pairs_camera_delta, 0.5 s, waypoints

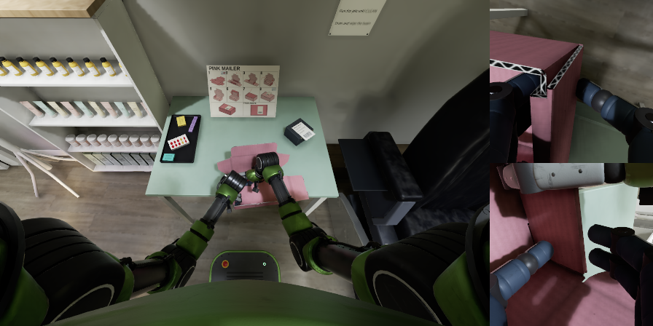R -42 98 930, -78 35 51, -62 -36 -70, 30, tips 0 -25 145, 12 23 147, -12 22 147. L -55 193 947, 24 46 86, -96 22 15, 3, tips 0 11 142, 12 -10 145, -12 -10 145. Base. Head 0 60. Camera 936, 0 -50 -87

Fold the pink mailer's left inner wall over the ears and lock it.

R: position x=+2 y=+13 z=+22 rotation rx=-0.1 ry=-0.5 rz=+0.1 grip=-6 thumb thumb_x=+0 thumb_y=+0 thumb_z=+0 index index_x=+0 index_y=+0 index_z=+0 middle middle_x=+0 middle_y=+0 middle_z=+0 | L: position x=+0 y=+0 z=+0 grip=-3 thumb thumb_x=+0 thumb_y=-20 thumb_z=-10 index index_x=+0 index_y=+21 index_z=-11 middle middle_x=+0 middle_y=+20 middle_z=-11 | base forward=+0 left=+0 turn_left=+0.0
